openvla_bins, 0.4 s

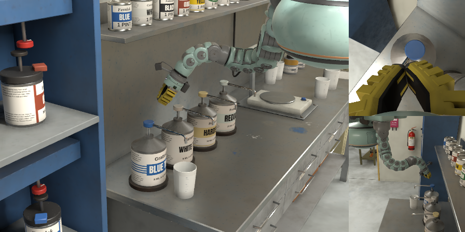R -47 -61 1767, -55 79 25, -21 -42 88, 0. Camera 1855, 2 -93 -37

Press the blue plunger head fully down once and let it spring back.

140 132 137 114 134 148 0
